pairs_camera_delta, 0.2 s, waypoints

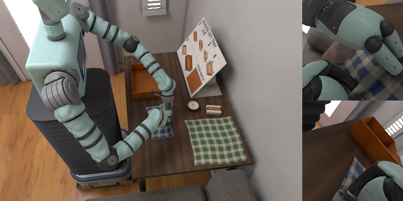R 7 112 1238, 1 60 80, -12 -79 60, 2, tips 12 34 103, 14 48 104, 3 49 104. L 83 105 1243, 1 62 78, -12 -78 62, 0, tips 15 -34 103, 20 -46 104, 4 -46 103. Base. Camera 1063, -1 -61 -79

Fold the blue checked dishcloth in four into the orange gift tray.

R: position x=+0 y=-12 z=-16 rotation rx=-0.3 ry=+0.0 rz=+0.2 grip=-2 thumb thumb_x=+5 thumb_y=+26 thumb_z=-14 index index_x=+2 index_y=-17 index_z=-8 middle middle_x=+1 middle_y=-9 middle_z=-4 | L: position x=+0 y=-12 z=-16 rotation rx=+0.2 ry=+0.0 rz=-0.2 thumb thumb_x=+2 thumb_y=-25 thumb_z=-13 index index_x=-4 index_y=+16 index_z=-8 middle middle_x=+0 middle_y=+8 middle_z=-4 | base forward=+0 left=+0 turn_left=+0.0
